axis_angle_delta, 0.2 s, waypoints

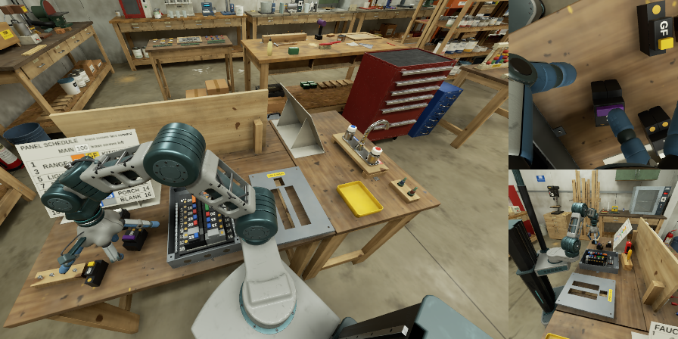R 481 258 141, 0 10 -100, 100 -9 -1, 52, tips 0 -36 157, 124 0 138, 0 35 157, -124 0 138. Base. Head -43 46. Camera 0 109 749, 51 -48 -72, -68 -73 0

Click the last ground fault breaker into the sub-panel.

position: 2.1 5.6 0.2; rotation: 0.36 -0.11 -0.93 17.8; gripper: 5.2; thumb: 0.0 0.0 0.0; index: 0.0 0.0 0.0; middle: 0.0 0.0 0.0; ring: 0.0 0.0 0.0
base: 0.0 0.0 0.0
head: 0.1 0.0
